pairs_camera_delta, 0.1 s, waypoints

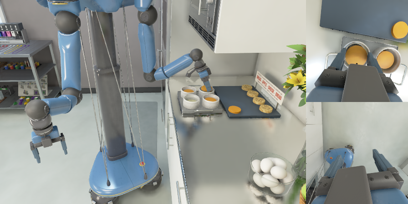R -423 221 899, 1 87 50, -89 24 -40, 94. L 344 -98 1351, 41 79 46, 1 50 -87, 66. Base. Camera 680, -1 -87 -50

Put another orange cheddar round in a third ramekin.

R: position x=+0 y=+0 z=+1 rotation rx=-0.1 ry=+0.0 rz=+0.0 | L: position x=+0 y=-1 z=-1 rotation rx=-0.1 ry=+0.0 rz=-0.4 grip=-3 | base forward=+0 left=+0 turn_left=+0.0
